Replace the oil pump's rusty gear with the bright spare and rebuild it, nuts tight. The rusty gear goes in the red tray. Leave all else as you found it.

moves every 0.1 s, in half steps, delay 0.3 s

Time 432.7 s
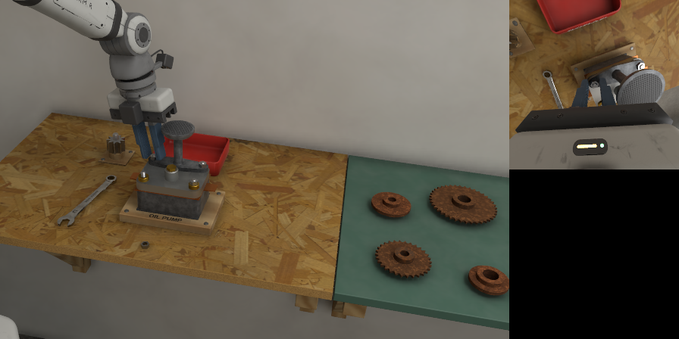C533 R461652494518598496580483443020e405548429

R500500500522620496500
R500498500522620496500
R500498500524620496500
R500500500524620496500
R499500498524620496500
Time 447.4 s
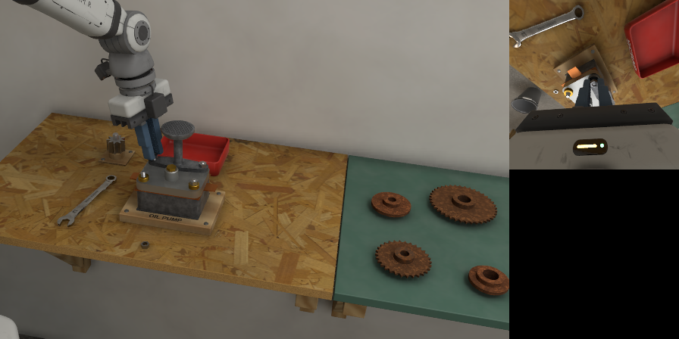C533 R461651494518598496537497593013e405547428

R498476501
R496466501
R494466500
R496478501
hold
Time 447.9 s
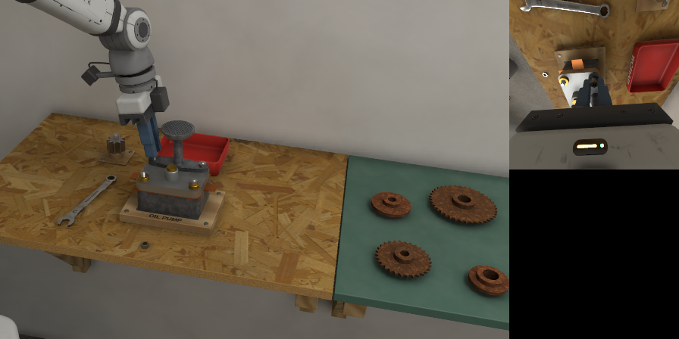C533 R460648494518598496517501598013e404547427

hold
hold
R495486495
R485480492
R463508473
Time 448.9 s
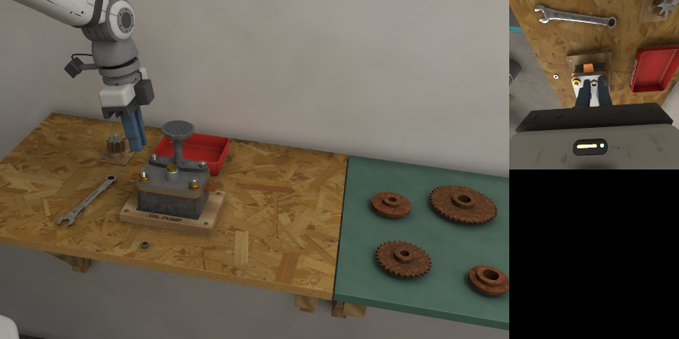C533 R451649487518598496518501598013e398544420

R453570459
R470566475
R487550491501500502500
R495534497501500502509
R499516498
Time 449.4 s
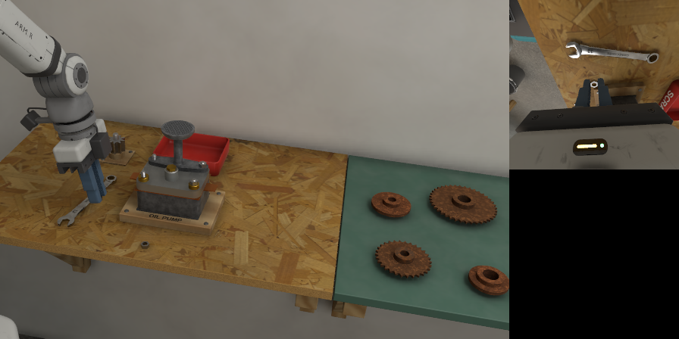C533 R437668474518598496518501598013e396544419

hold
hold
hold
hold
R498486501502506499500
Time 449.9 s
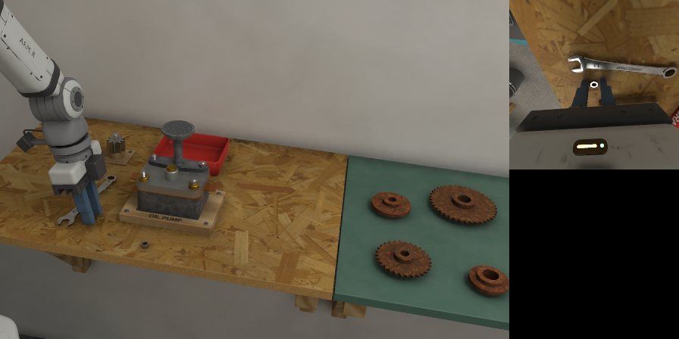C533 R436674473517598496518501598022e398545422

R496472501504520499500
R494458502510552499500
R496454501515584500500
R502454501517600502500
R507456502517604502500
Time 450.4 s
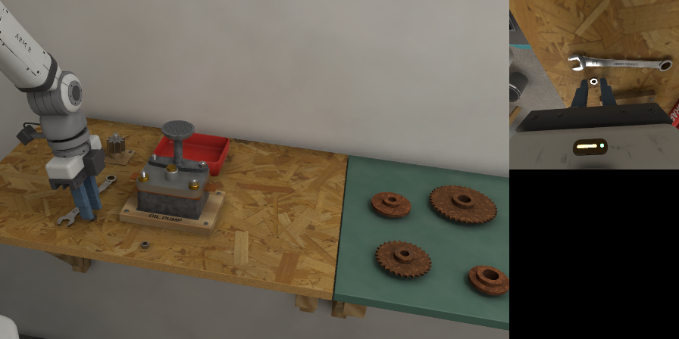C533 R435669474517598496534498594022e395544418

R515458502517604502500
R519462501517604502500
R527466501515606502500
R534470501513606503500
R539474500513604503500
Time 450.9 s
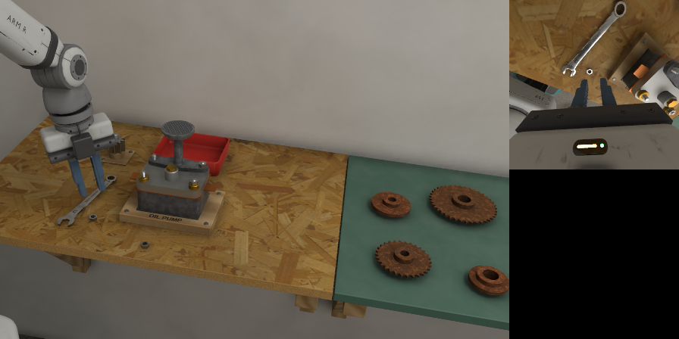C533 R437658474513599497595488528022e392543411

R544476500513604501500
R550478501513606501500
R552480500511606501500
R552480500509606502500
R550480501509606502500
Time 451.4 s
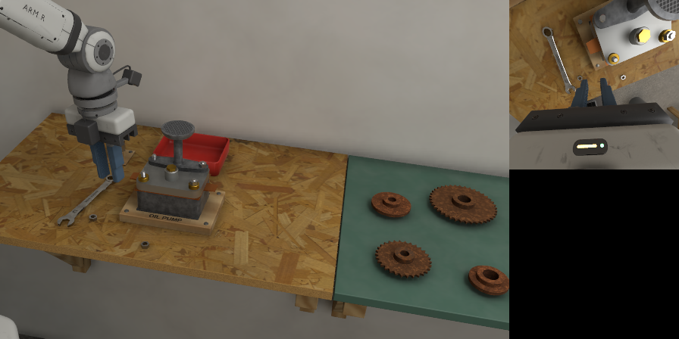C533 R448651475509600498578491438022e395543412

R550480501509606502500
R552480500509606502500
R552480500507606502500
R552480500507606502500
R552480500507604502500
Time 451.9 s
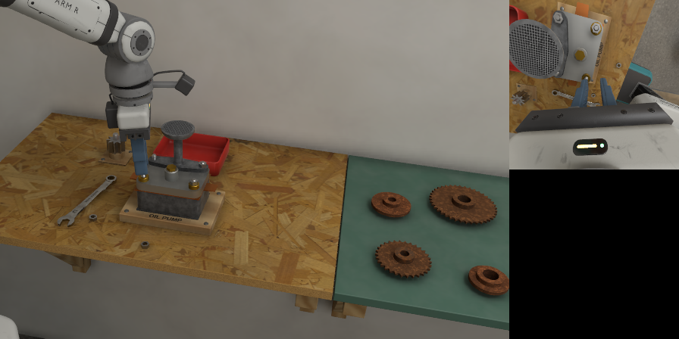C533 R461646475505600498494499400022e400544416

R552478500505604503500
R550480501505606503500
R546484500502606501500
R537498498501606502500
R527514501501598504500
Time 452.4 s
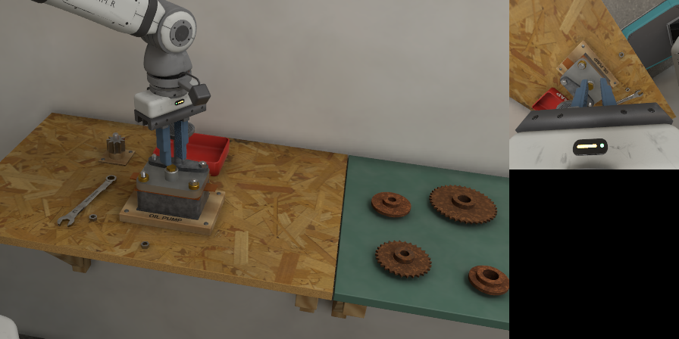C533 R475640475501600499416501446022e408546419

R515526500502570501500
R504530501502538499500
R498520501500514500500
hold
R500500500500500500500
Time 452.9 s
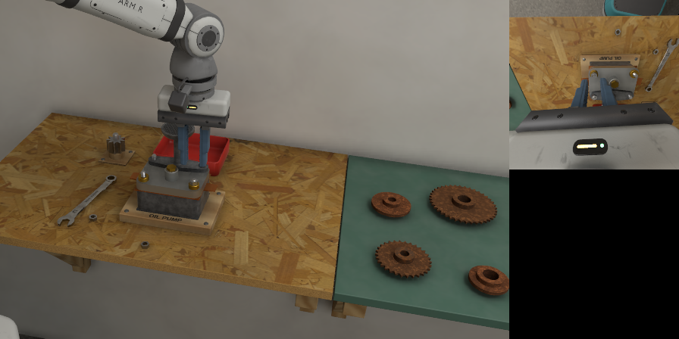C533 R481644475499600500401499514022e413548422

R500498500
R500502500
R500514500500502500500
R500530500
R502536501500502500500
R502532499
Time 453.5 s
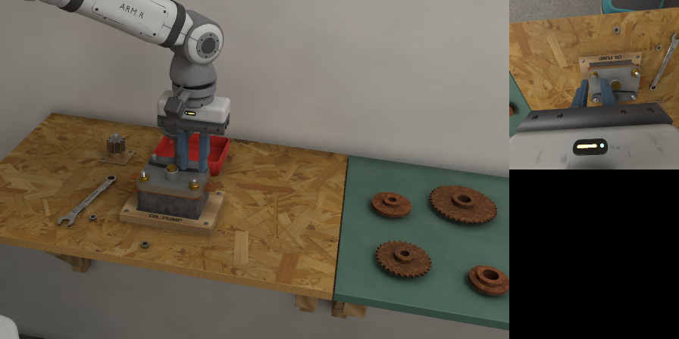C533 R481646475499600500401499517022e414548423

R500518500
R500506500
hold
R500500500500500500478
hold
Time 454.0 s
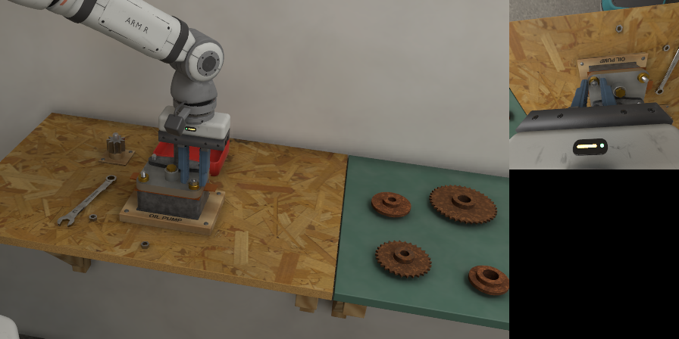C533 R481653475499600500402499518022e416549424

hold
hold
hold
hold
hold
hold
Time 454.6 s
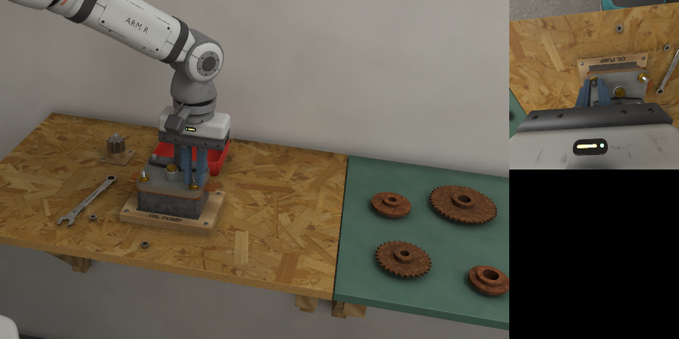C533 R481653475499600500402499518012e416549425

R500500500500454500500
R500500500500408500500
R500500500500386500500
R500500500500384500500
R500500500500384500500
R500500500500384500500
R500500500501384502500
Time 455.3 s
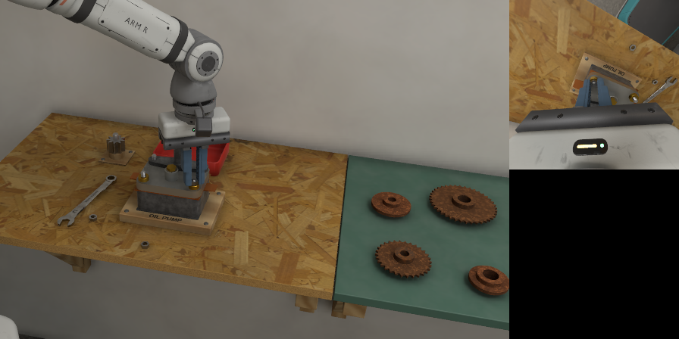C533 R481653475499600499415499448012e416549424

R500500500501384502500
R500500500501384502500
R500500500500384500500
R500500500500386500500
R500500500500386500500
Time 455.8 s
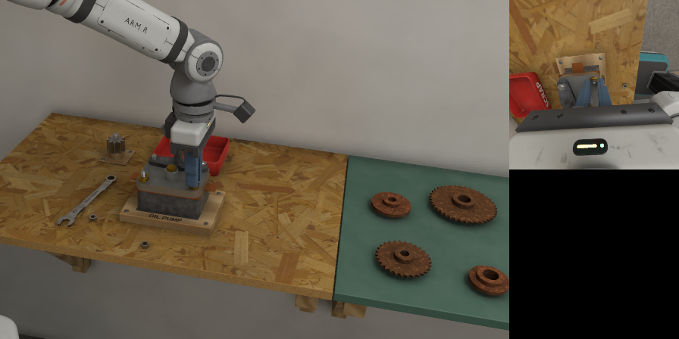C533 R481653475499600500502500400012e416549424

R501500502500384500500
R501500502500384500500
R501500502501384502500
R501500502501384502500
R501500502500384500500
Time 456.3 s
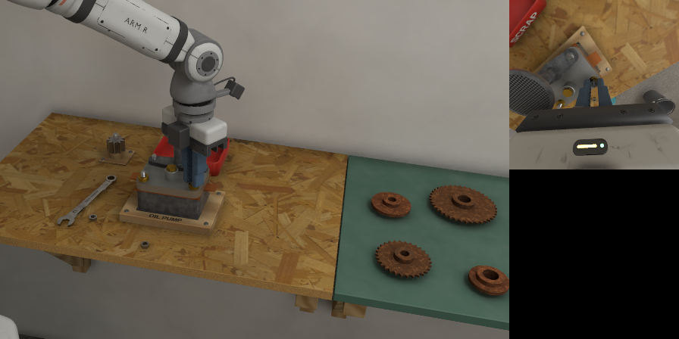C533 R481652475499600500587501450012e416549424

R501500502500384500500
R499500502500384500500
R499500502500384500500
R499500502501384502500
R498500501501384502500
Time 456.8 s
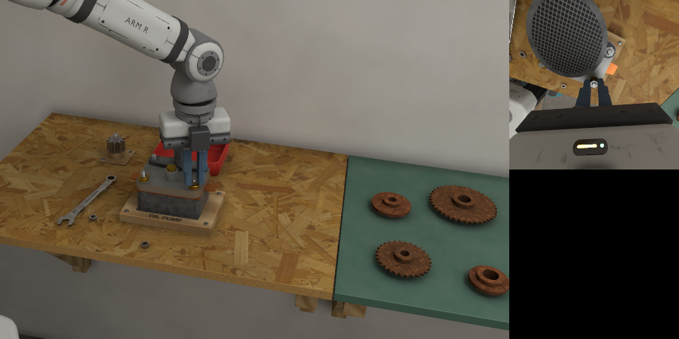C533 R481652475499600499587501549012e416549424

R498500501501384502500
R498500501500388500500
R498500501500408500500
R498500501500432500510
R498500501501462502508
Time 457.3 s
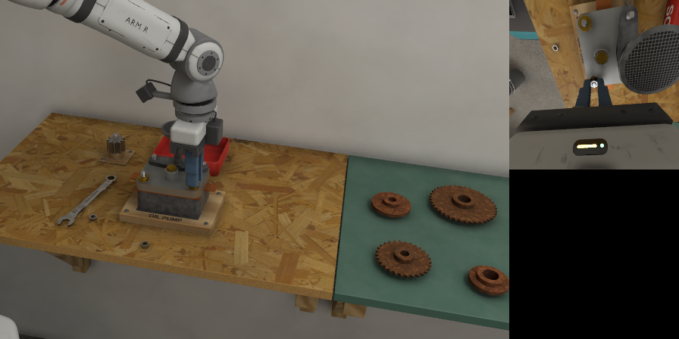C533 R481652475499600499503501600012e416549424

hold
R500500500500498500500
R500498500500508500500
R500498500500548500500
R500500500500594500500
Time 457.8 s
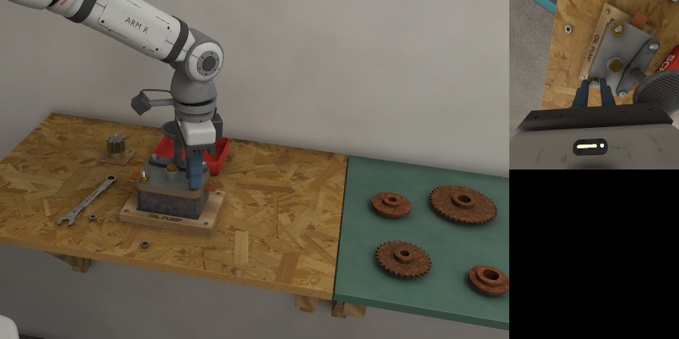C533 R481652475499600500471500596020e416549424

R500500500499618498500
R500500500500622500500
R500500500500622500500
R499500498500622500500
R500500500498620501500
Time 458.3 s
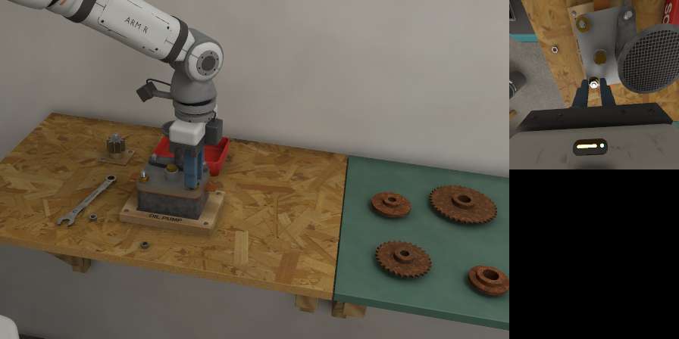C533 R481652475499600500545501589020e416549424

R500498500500622500500
R500500500500622500500
R500500500500622500500
R500500500500622500500
R500500500500622500500
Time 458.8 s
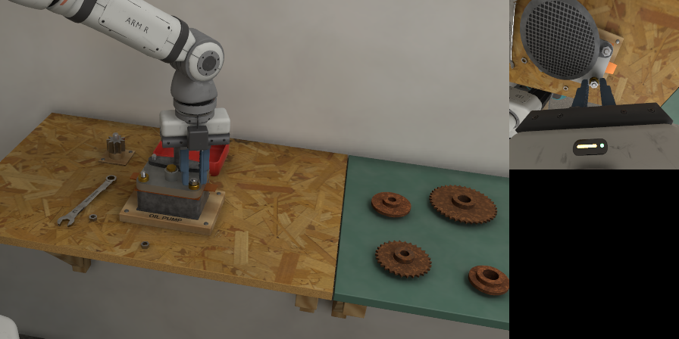C533 R481652475499600500600501501020e416549424

R499498498500622500500
R500500500500622500500
R500500500500622500500
R500500500500622500500
R500498500500622500500
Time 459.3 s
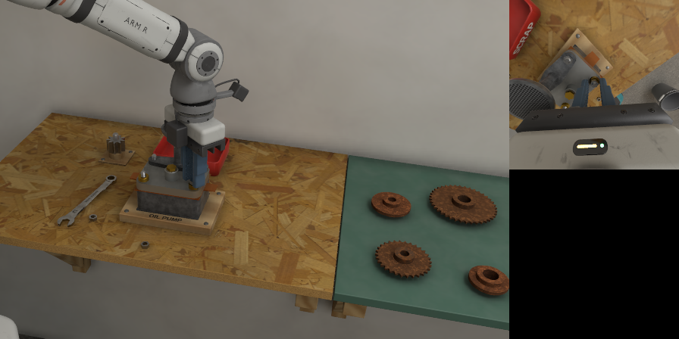C533 R481652475499600500547501412020e416549424

R500500500500622500500
R500500500500622500500
R500500500500622500500
R500500500500622500500
R500500500500620500500
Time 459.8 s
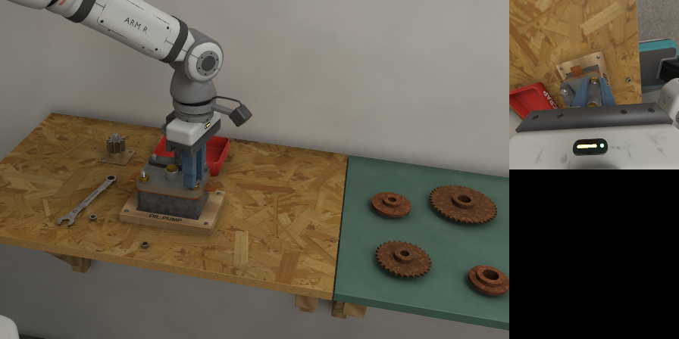C533 R481652475499600500443499418020e416549424

R500500500500620500500
R500498500500614500491
R500498500500574500500
R500500500500530500500
hold
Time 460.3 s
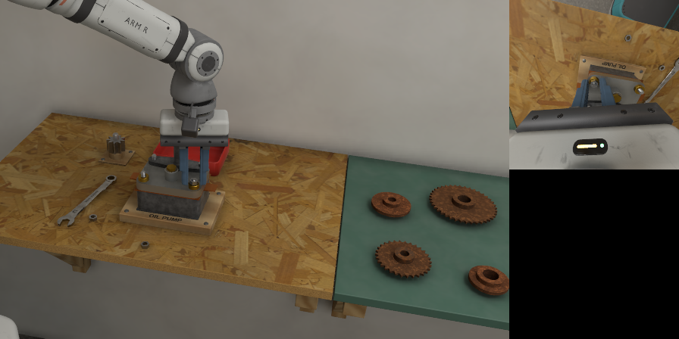C533 R481652475499600500400499510020e416549424

hold
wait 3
R500500500500454500500
R500500500500406500500
R500500500500384500500
R500500500500384500500
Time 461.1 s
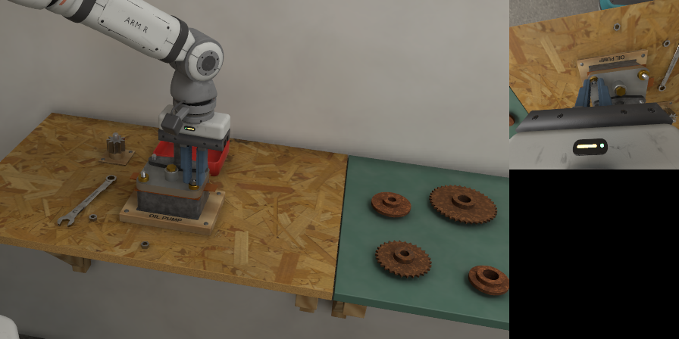C533 R481652475499600500402499521013e416549424

R500500500500384500500
R500500500500382500500
R500500500500382500500
R500500500500382500500
R500500500500384500500
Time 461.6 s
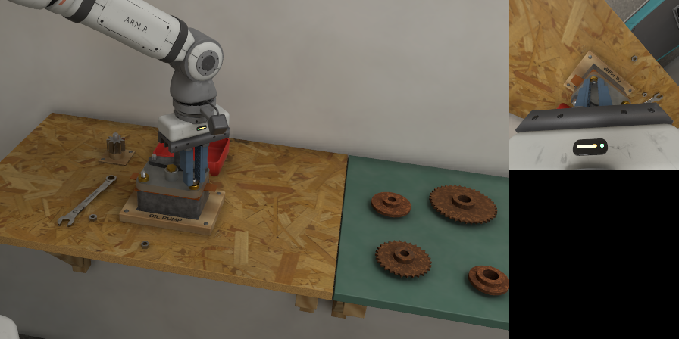C533 R481652475499600500431499427013e416549424

R500500500501384502500
R500500500501384502500
R500500500500382500500
R500500500500382500500
R500500500500382500500
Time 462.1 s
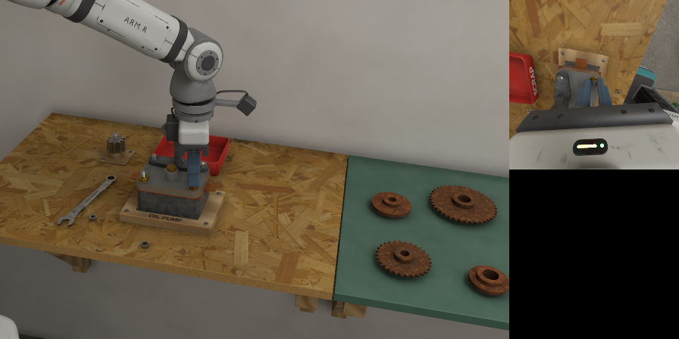C533 R481652475498600500529500404013e416549424

R500500500500384500500
R500500500500384500500
R500500500500384500500
R500500500500382500500
R500500500500382500500
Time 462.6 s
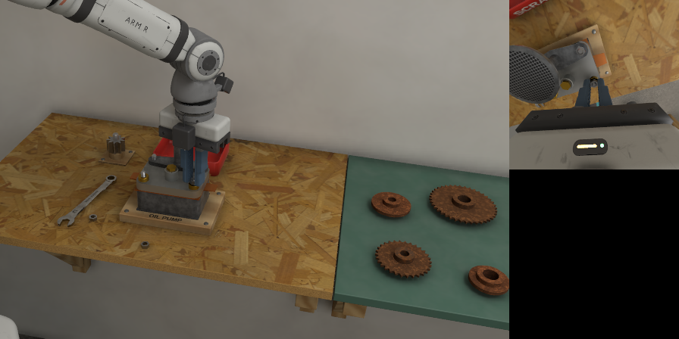C533 R481652475499600500597501477013e416549424

R500500500500382500500
R498500501500384500500
R498500501500384500500
R498500501501382502500
R498500501501386502500
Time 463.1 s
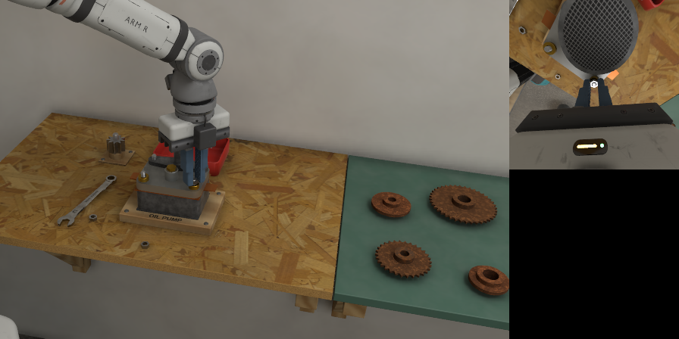C533 R481652475499600499568501573013e416549424

R498500501500406500500
R498500501500432500507
R498500501500462500500
hold
hold
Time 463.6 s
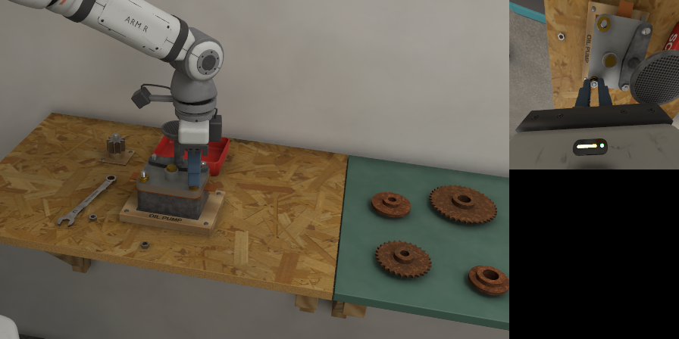C533 R481652475500600499481500598013e416549424

R500500500501510502500
R502500499500550500500
R502500499500592500500
R500500500500616500500
R500500500500622500500
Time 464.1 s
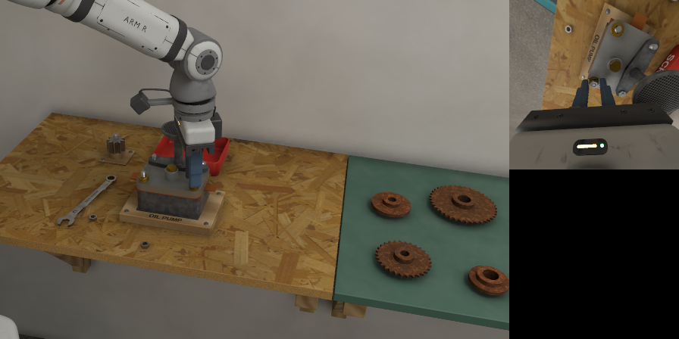C533 R481652475499600500476500597020e416549424

R500500500500622500500
R500498500500622500500
R500498500500622500500
R500500500500622500500
R500500500500622500500
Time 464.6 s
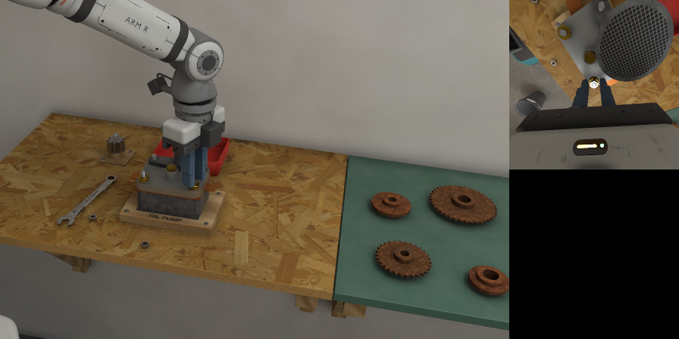C533 R481652475499600500571501570020e416549424

R500500500498622501500
R500500500498622501500
R500500500500622500500
R500500500500622500500
R500498500500622500500
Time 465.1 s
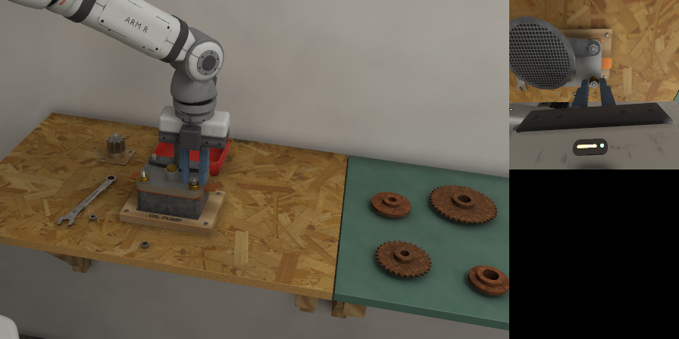C533 R481652475499600499595501469020e416549424

R500500500500622500500
R500500500499622498500
R499500498500622500500
R500500500500622500500
R500498500500622500500
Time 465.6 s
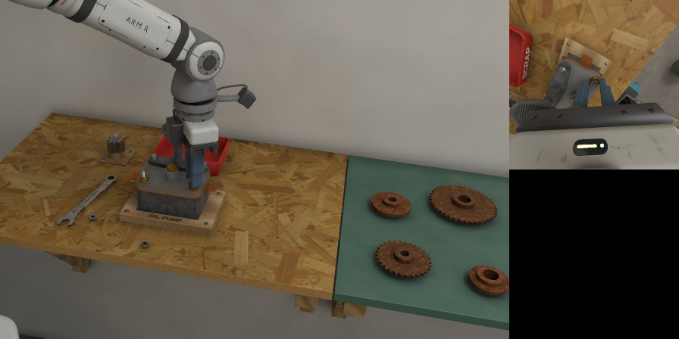C533 R481652475499600500516500401020e416549424

R500498500500620500500
R500500500500620500500
R500500500500622500500
R500500500499622498500
R500500500499614498491
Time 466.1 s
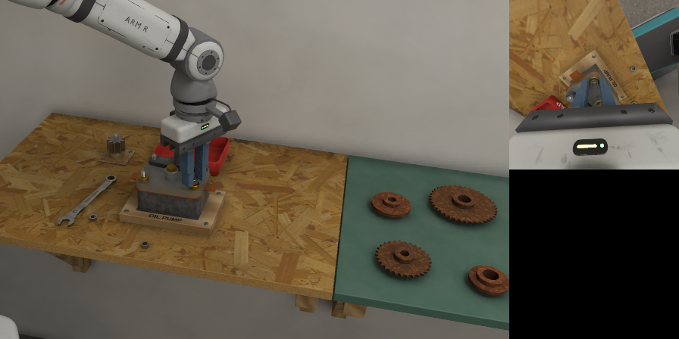C533 R481652475499600500420499440020e416549424

R500500500500574500500
hold
hold
R500498500500500500500
hold
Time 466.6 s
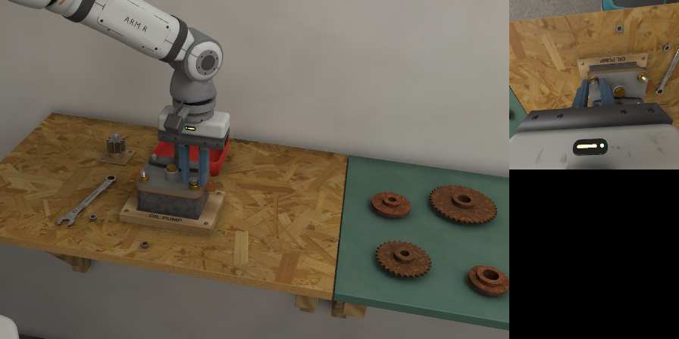C533 R481652475499600500403499522015e416549424

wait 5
R500496500500454500500
R500496500500408500500
R500496500500384500500
R500496500500382500500
R500496500500382500500
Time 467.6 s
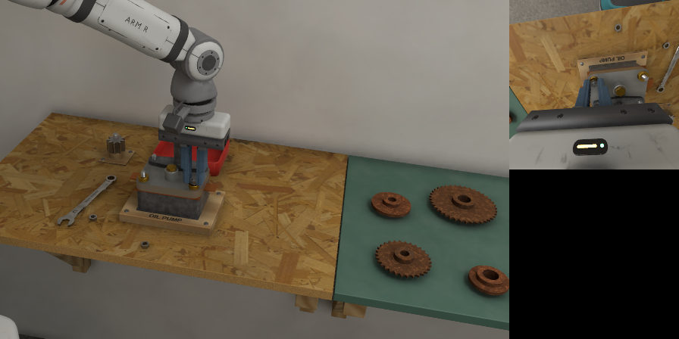C533 R481652475499600500400499502013e416549424

R500496500500384500500
R500496500500384500500
R500496500501384502500
R500496500501382502500
R500496500502382499500
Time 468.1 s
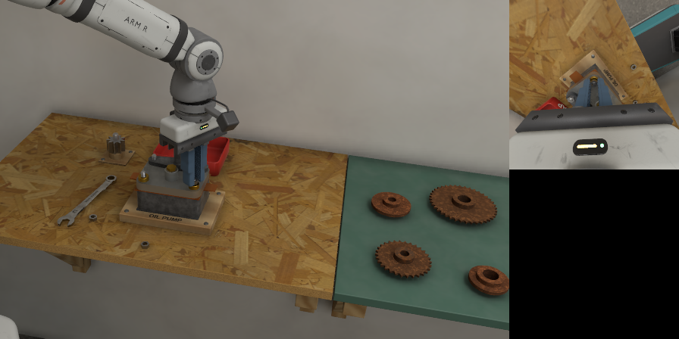C533 R481652475499600499448499415013e416549424

R500496500502382499500
R500496500500384500500
R500496500500384500500
R500496500500384500500
R501496502500382500500
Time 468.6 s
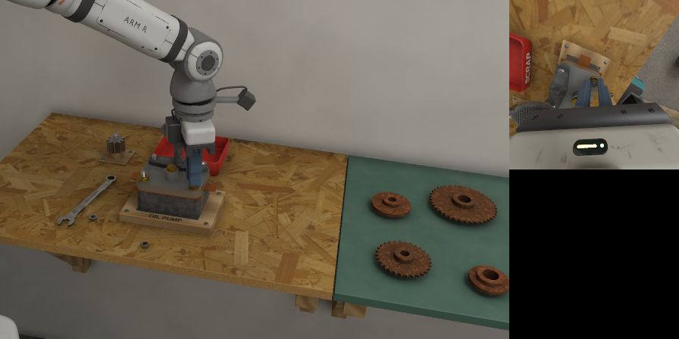C533 R481652475499600500548501413013e416549424

R501496502500382500500
R501496502500382500500
R499496502500384500500
R499496502500384500500
R498496501501384502500
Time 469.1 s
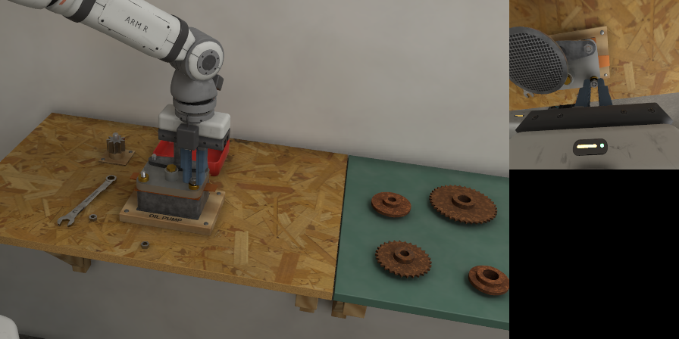C533 R481652475499600499600501498013e416549424

R498496501501382502500
R498496501502382501500
R498498501502382499500
R498498501500388500500
R498498501500406500500
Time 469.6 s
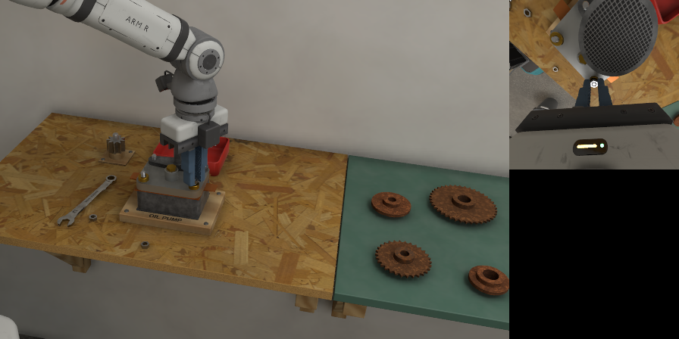C533 R481652475499600499552502586013e416549424

R498498501501432502507
R498498501500462500500
R498498501500486500500
hold
R499500498501508502500
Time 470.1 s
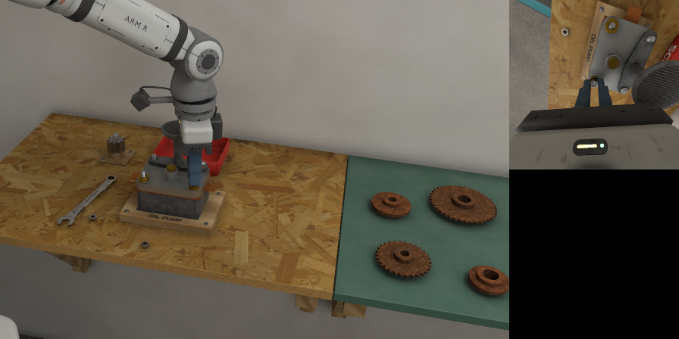C533 R481652475499600499473500596013e416549424

R500500500500548500500
R500500500500590500500
R500500500500612500500
R500500500500616500500
R500500500500616500500
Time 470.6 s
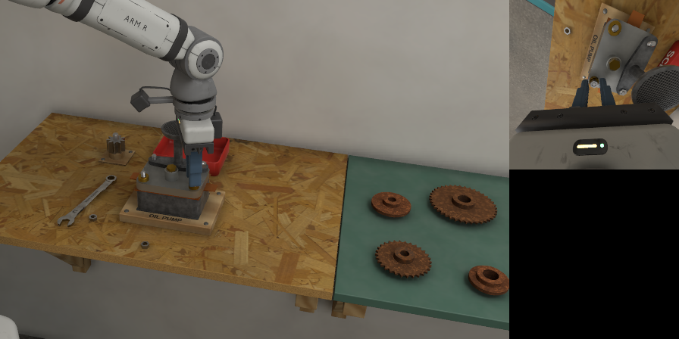C533 R481652475499600499492501600020e416549424

R500500500500618500500
R499500498500618500500
R500500500500616500500
R500498500500616500500
R500498500498618501500
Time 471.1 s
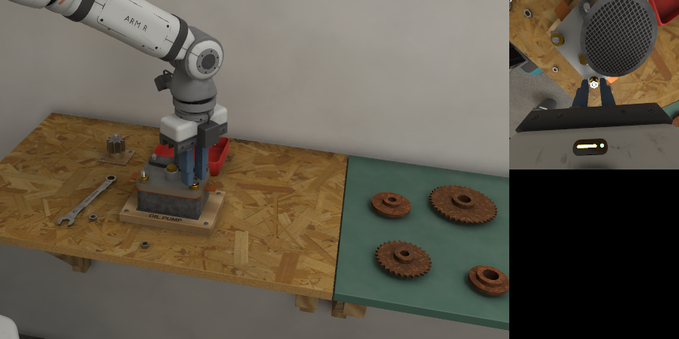C533 R481652475499600500582501557020e416549424

R500500500498618501500
R500500500500616500500
R500500500500616500500
R500498500500618500500
R500500500500618500500
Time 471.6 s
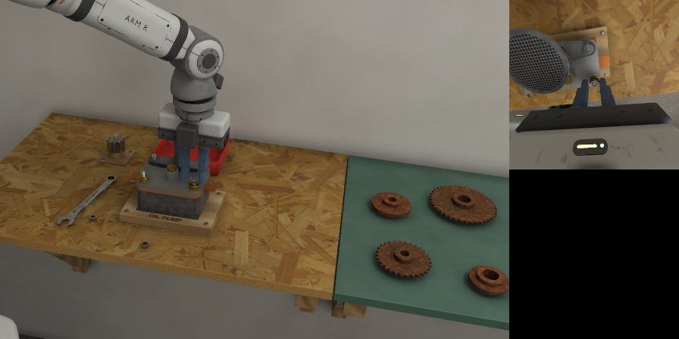C533 R481652475499600499590501457020e416549424

R500500500500616500500
R500500500500616500500
R500500500500616500500
R500500500499618498500
R500498500499610498491
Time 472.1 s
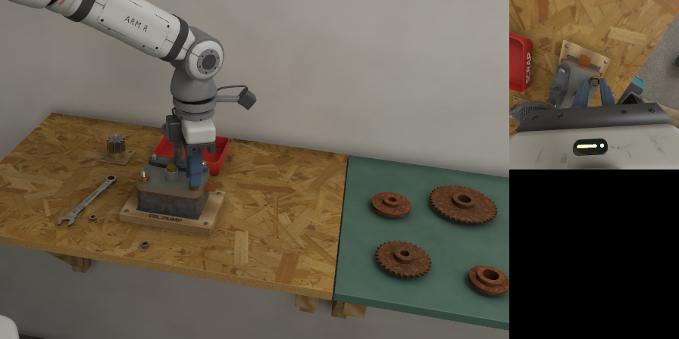C533 R481652475499600500509500400020e416549424

R500498500500570500500
R500500500500528500500
hold
R500500500
hold
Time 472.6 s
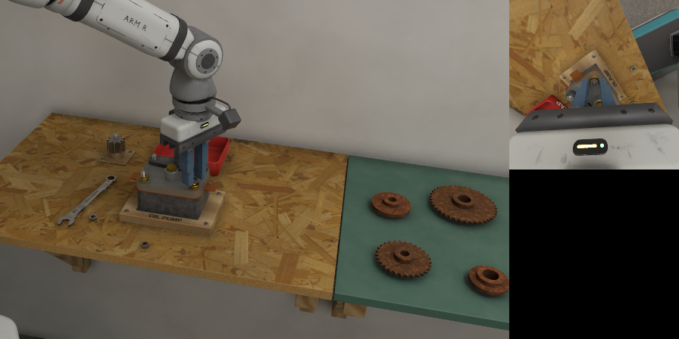C533 R481651475499600500432499427013e416549424

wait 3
R500502500
hold
hold
R500502500501456502500
R500502500501412502500
R500502500500390500500
R500502500500388500500
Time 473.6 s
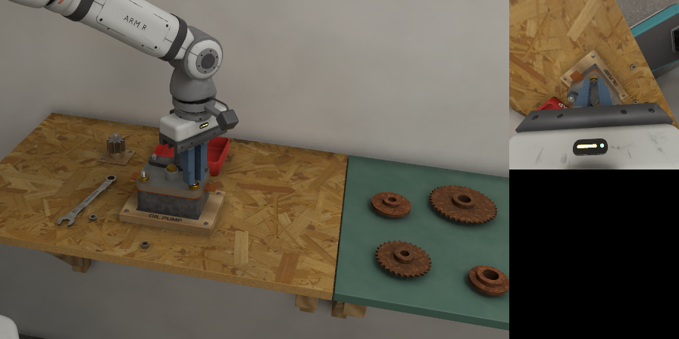C533 R481651475499600500439499420013e416549424

R500502500500388500500
R500502500500388500500
R500502500500386500500
R500502500500386500500
R500502500500388500500
